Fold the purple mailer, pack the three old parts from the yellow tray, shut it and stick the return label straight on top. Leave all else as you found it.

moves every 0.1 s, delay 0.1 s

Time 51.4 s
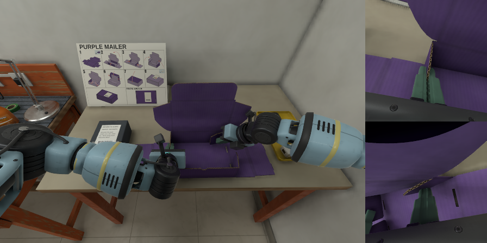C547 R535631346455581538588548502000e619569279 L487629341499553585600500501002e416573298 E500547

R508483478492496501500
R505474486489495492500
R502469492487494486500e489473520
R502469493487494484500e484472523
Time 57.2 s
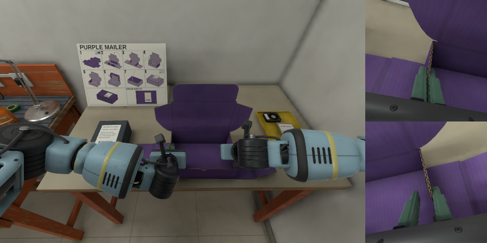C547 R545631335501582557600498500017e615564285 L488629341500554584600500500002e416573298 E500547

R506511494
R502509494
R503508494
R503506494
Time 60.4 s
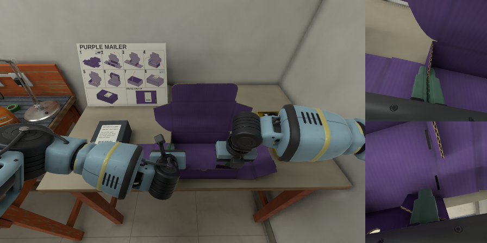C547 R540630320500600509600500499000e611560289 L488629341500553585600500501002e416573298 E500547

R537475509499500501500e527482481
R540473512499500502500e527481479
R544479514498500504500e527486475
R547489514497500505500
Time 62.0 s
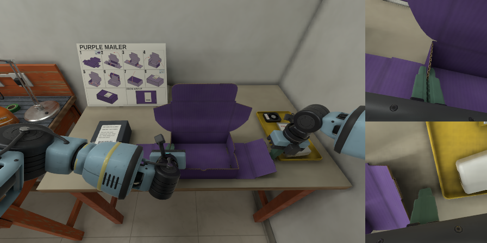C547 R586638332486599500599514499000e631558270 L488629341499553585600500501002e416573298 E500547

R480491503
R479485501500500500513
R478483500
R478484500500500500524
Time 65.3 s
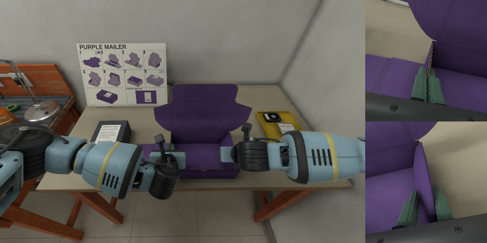C547 R543632333499583555600500501025e616564285 L488629341499553584600500501002e416573298 E500547

R509504500499501496490
R509503500499501496490
R507502500498501495490e497495504
R506502500498501495491
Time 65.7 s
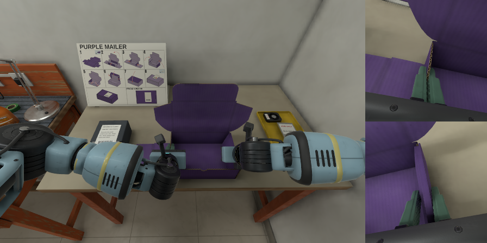C547 R545632333499583556600501501017e617563284 L488629341499554584600500501002e417572298 E500547

R505502500499501496492
R504502500499501496493
R502502501499501496495
R502502501499501497495
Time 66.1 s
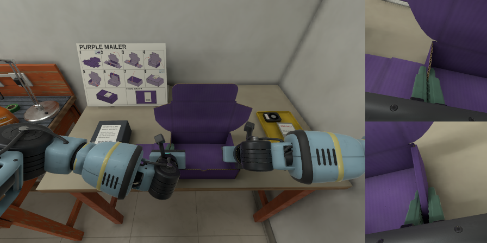C547 R545632333500583555600499501009e617563284 L487629341499554584600500501002e416573298 E500547

hold
R502503501499501497508
R501506501499501498500
R501511501
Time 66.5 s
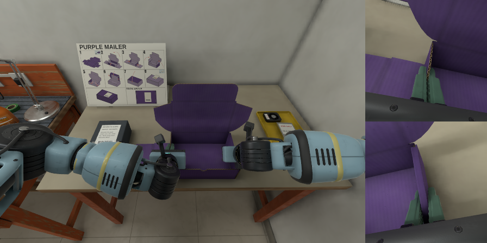C547 R546632333501584555600498501009e616563284 L487629341499554584600500501002e416573298 E500547

R501515501499501499508
R501517500
R501517500
R501516500
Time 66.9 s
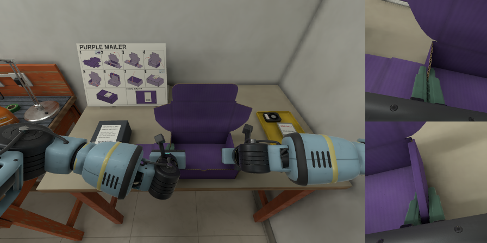C547 R545636333500584555600499501010e616564284 L487629341499554584600500501002e416573298 E500547

R501513500500501499500
hold
hold
hold
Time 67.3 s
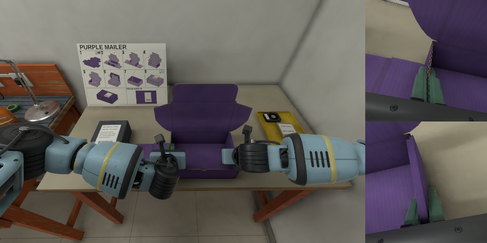C547 R545637333500584554600500501009e616565284 L488629341499554584600500501002e416573298 E500547

R501508501501501498490 L501501499502500500510
R501506501 L502495500502500500507
R501505501 L500479499498500499500e495487503
L494463497493500498500e484473503
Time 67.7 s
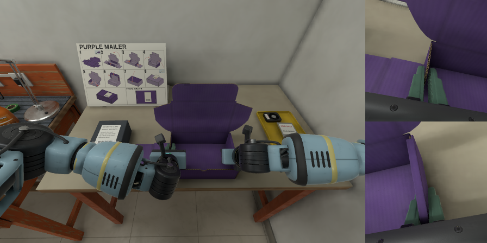C547 R545636333500585553600500501009e616565284 L488627340499554584600500500008e416572298 E500547

L481465492485501498500e469468498
L469478486477502497503e457470490
L461490482473502497500e451475483
R501505501501501499500 L458496481473502497500e452478478
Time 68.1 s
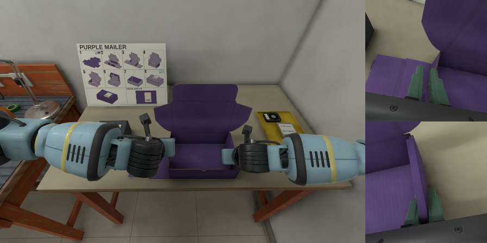C547 R545637333500585553600500501009e616565284 L478615336503574568600496499011e404561297 E500547

R501505501501501501500 L457503481473502497500e455483475
R502505501502501502500 L457507482472502496504e460487473
R502505501502501504500 L457513484472502496500
R502505501501501505500 L459516487473502496500
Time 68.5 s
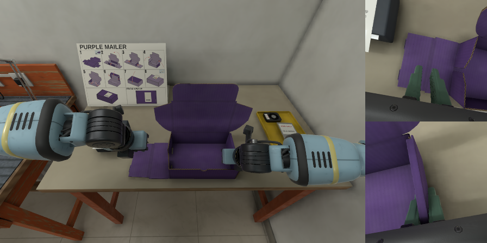C547 R546637333498584553600502501009e617565283 L460617328509594533600491499015e385553287 E500547

R502505501502500505500 L460522488476502497500
R502505501502500504500 L464526490480502498505
L477537493488501499500
L491543497e502515500
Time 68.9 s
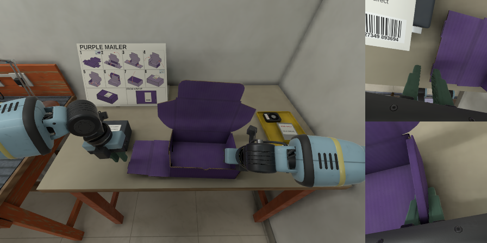C547 R546637333493584553600508501009e620565281 L444627323514599501599486500020e377554278 E500547

L499530498
L500511500500500500500
hold
hold
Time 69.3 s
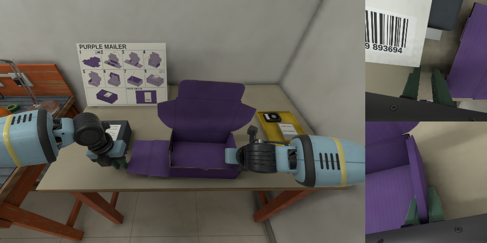C547 R546636333492584553600508501009e620565281 L443636322514599500599486500020e377558278 E500547

R501505502501501502500e501500498 L506499499
R502505502501501503500e503500497 L512497498
L512489499
L509482500500500500506
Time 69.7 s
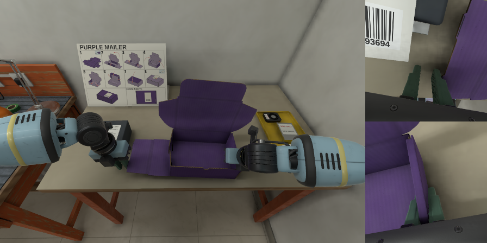C547 R546636333490584553599511501009e620564280 L446636321514599500599486500019e378558279 E500547

L511475502
R500505501502500499500 L516474504500500500508
R500505501501500498500 L521476508500500502500
R500505501501500498500 L525480511500500503509
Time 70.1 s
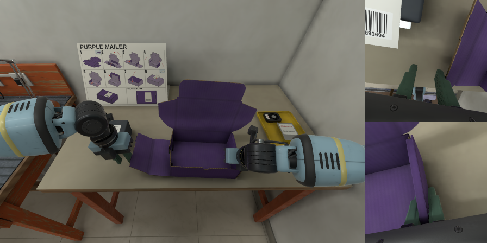C547 R546636333494584553600508500009e620565281 L450625322513599500599487500032e379555281 E500547

R499505501502499498500 L529483515500500504500
R499505501502498498500 L531487515500500505508e532492525
R499505501501498497500 L534490515500500505500e536491525
R499505501501498497500 L535492515500500505511
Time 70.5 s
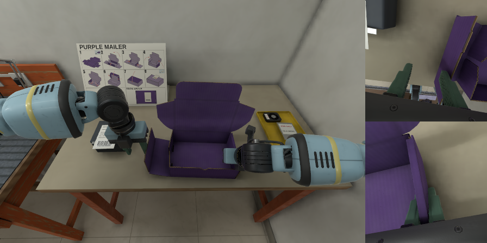C547 R546636333498585553600503499009e618565283 L462618327507600499600493500048e390552291 E500547

R499505501502498497500 L535492514500499504500
R499505501502498497500 L534493512502499504507
L532494509506500502500
L529497506510500500507
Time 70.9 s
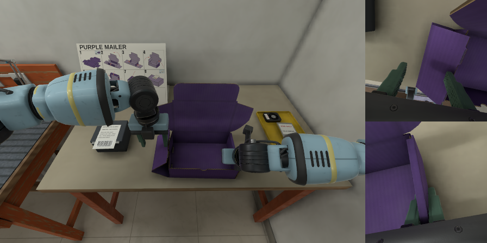C547 R546637333501585553600500499009e616565284 L477615333500600501600500500065e406550299 E500547

L524502503513500500500
L519506501513500500500e511498504
L515510500513500500500e509500503
L512513500513500499500e508504502
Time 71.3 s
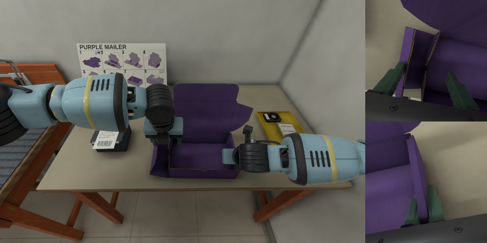C547 R546636333500585553600499500009e616565284 L486616334500598519600500500073e413549302 E500547

L510517499512500499500
L507519499512500500488
L506521500513500500500
L504522500513500499470
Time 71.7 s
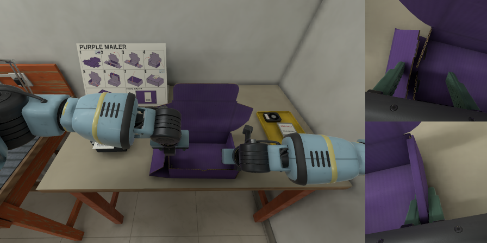C547 R546636333500585553600499500009e616565284 L490623334499593538600501500066e417552303 E500547

L502522500512500499500
L500520500511500499482
L498516500507500500500e503509499
L495511500502500502487
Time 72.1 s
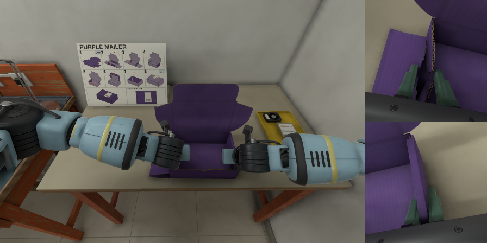C547 R546636333500585553600499501009e616565284 L490632334499584554600500500029e419559302 E500547

L494506500500500502500
L494503500500500502483
L494500501
L492501501
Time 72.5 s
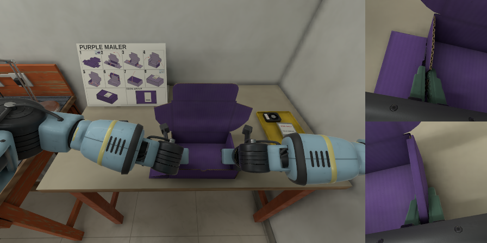C547 R545637333499585553600500501009e616565284 L489633334498584555600503499005e419559302 E500547

L494500501
L496499501
L497498501
hold
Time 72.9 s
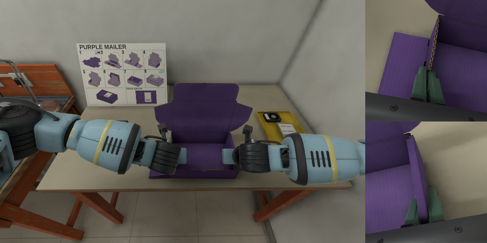C547 R545636333499585553600500501009e616565284 L488632333498584555600502500002e417559302 E500547

hold
hold
L499498501499500501510
L500495500
L501482500
